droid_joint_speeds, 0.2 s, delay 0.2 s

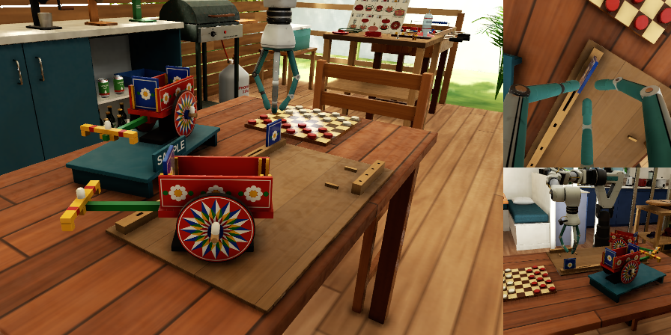R joints 97 50 -110 47 -76 79 -8, 663 -468 127, -1 1 -100, -100 -7 0, 25, tips 0 -19 199, 17 10 199, -16 9 200. Torso joints 334. Base. Camera 75 372 410, 56 -72 -41, -78 -62 2

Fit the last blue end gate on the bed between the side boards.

[-0.01, -0.01, 0.00, -0.03, 0.01, 0.00, -0.01, 0.86, 0.000, 0.000, 0.000, 0.000, 0.000, 0.000, 0.000, 0.000, 0.000, 0.000, 0.000, 0.000, 0.00]
